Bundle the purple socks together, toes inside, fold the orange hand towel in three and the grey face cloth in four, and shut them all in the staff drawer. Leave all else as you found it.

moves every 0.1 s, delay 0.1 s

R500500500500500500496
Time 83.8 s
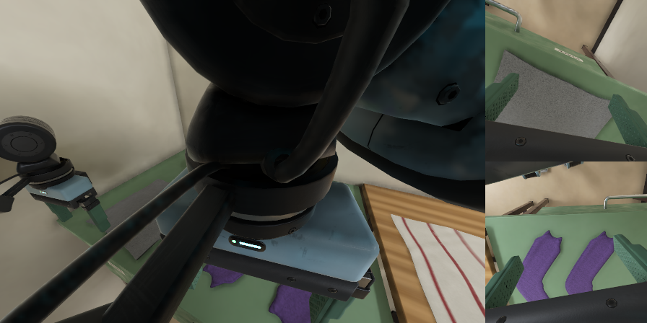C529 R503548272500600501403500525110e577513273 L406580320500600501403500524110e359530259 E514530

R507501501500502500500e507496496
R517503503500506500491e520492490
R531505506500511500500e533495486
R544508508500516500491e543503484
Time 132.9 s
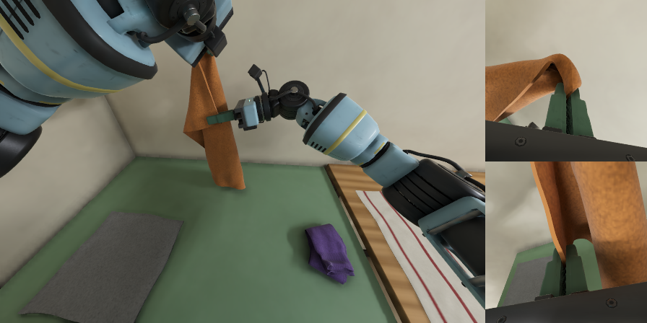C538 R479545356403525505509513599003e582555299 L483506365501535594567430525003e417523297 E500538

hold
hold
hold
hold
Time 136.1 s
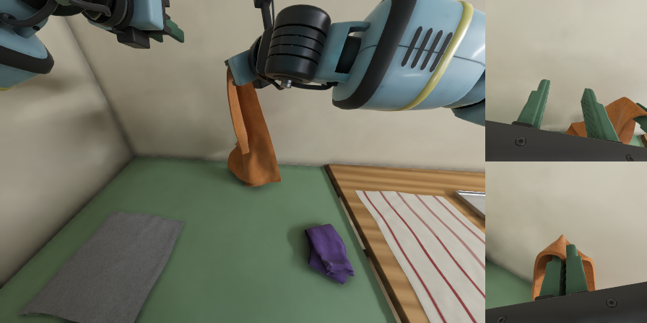C538 R499514368464521591587471541003e590514291 L459499361518529594598501481039e389522282 E500538

R497480499500508503500 L477508469502495500500e477505482
R496477500501513506500 L483523474501495499500e479511485
R496474500501516507500 L488536479501495500500
R496472500501518507500 L492543481501495500500
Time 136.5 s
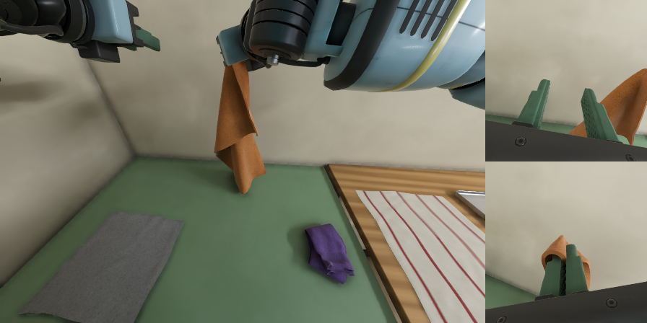C538 R498504368478519596594477526003e581509291 L451507349510527596599501489039e379526275 E500538

R496471499501518508500 L495545482501495500500
R496471499501518508500e463481494 L498544483501495500500
R496471499501518507500 L504543485501495500500
R496474498501517507500 L510541487502495500500e505512509
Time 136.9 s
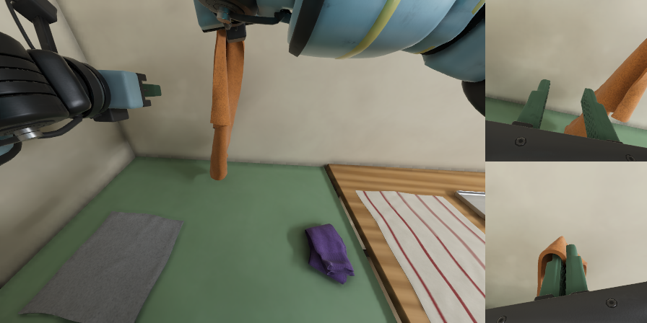C538 R496492368502516599599488500003e565501289 L451527342503524597600501497039e376534274 E500538

R496485497501515507500 L517540491502495500500
R497496496501514506500 L523539493501495500500
R498510495501512505500 L528537494501495499500
R499520495500509504500 L528534495501496500500e533508527
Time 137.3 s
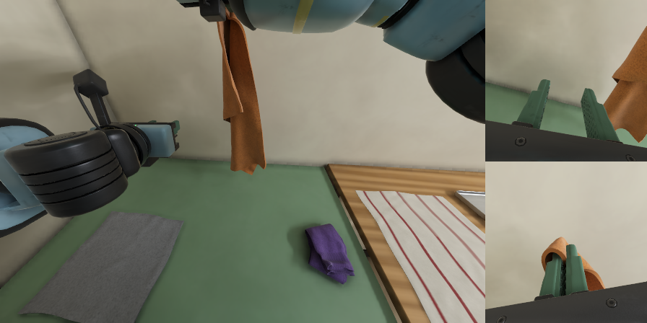C538 R495489366521517596598498479003e553500287 L460543338496522598600500504039e386540284 E500538

R499520495500506502500 L524527497501497500500e528496520
R500514497500504501500 L515517498501497500500e521491513
R499507498500502501500 L507508499e511493506
Le504499502
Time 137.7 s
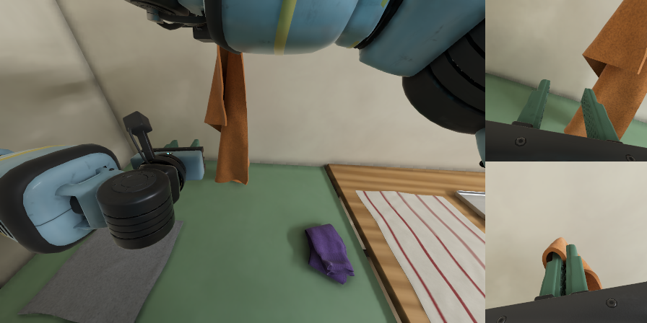C538 R494496365526517595596500473003e551502288 L467552337492520598600500508039e395538290 E500538

R500499499 L500500500
hold
hold
hold
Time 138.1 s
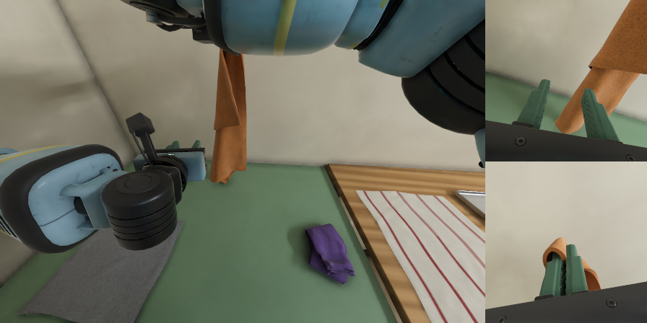C538 R495495364526517595596500473003e551502288 L467551337492521598600500508039e395538290 E500538

hold
hold
hold
R500500500
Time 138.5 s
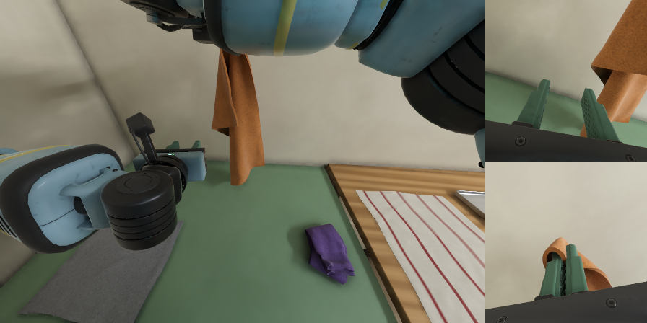C538 R495495364526517595596500473003e551502288 L467551337492521598600500508039e395538290 E500538

hold
hold
hold
hold
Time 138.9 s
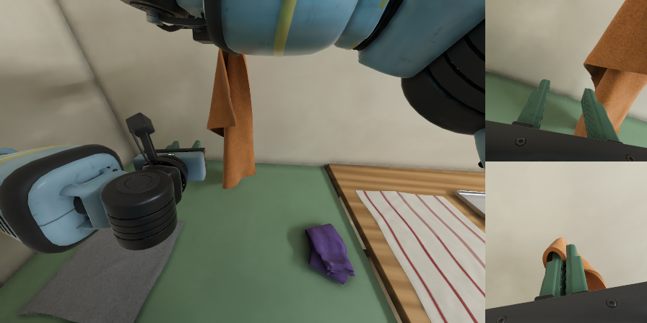C538 R495495364526517595596500473003e551502288 L467551337492521598600500508039e395538290 E500538

hold
hold
hold
hold
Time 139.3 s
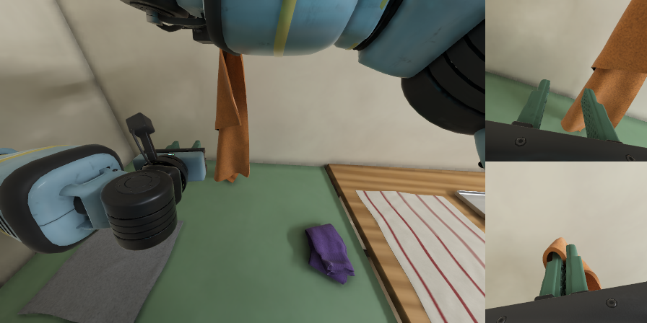C538 R495495364526517595596500473003e551502288 L467551337492521598600500508039e395538290 E500538

hold
hold
hold
hold
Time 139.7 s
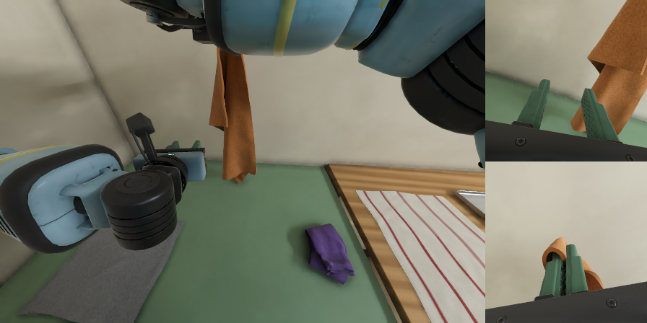C538 R495495364526517595596500473003e551502288 L467551337492521598600500508039e395538290 E500538

hold
hold
hold
hold
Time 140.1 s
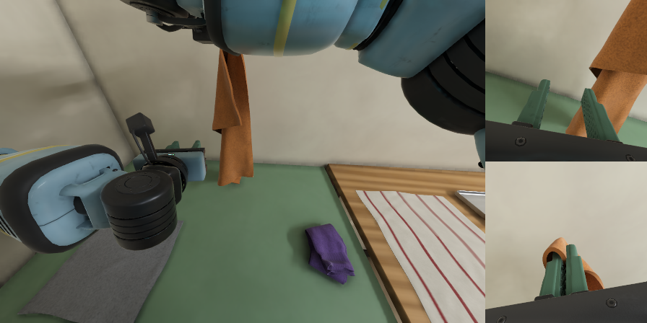C538 R495495364526517595596500473003e551502288 L467551337492521598600500508039e395538290 E500538

hold
hold
hold
hold
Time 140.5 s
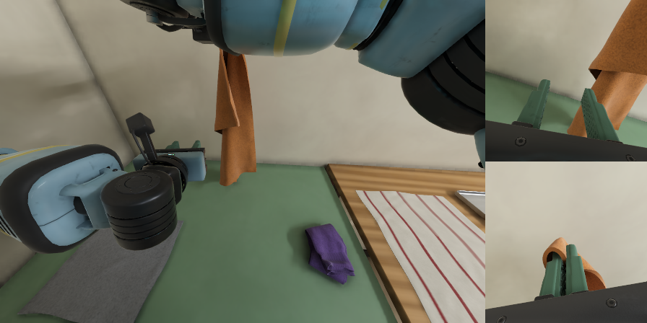C538 R495495364526517595596500473003e551502288 L467551337492521598600500508039e395538290 E500538

hold
hold
hold
hold
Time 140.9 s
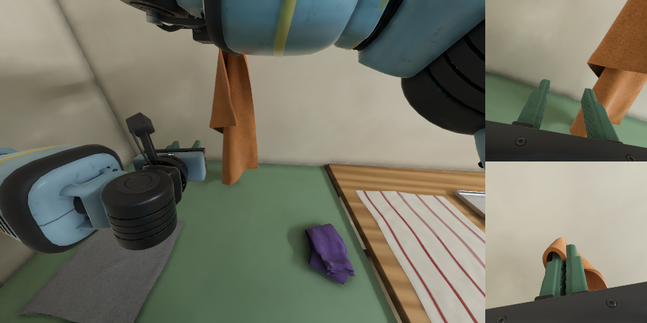C538 R495495364526517595596500473003e551502288 L467551337492521598600500508039e395538290 E500538

hold
hold
hold
hold
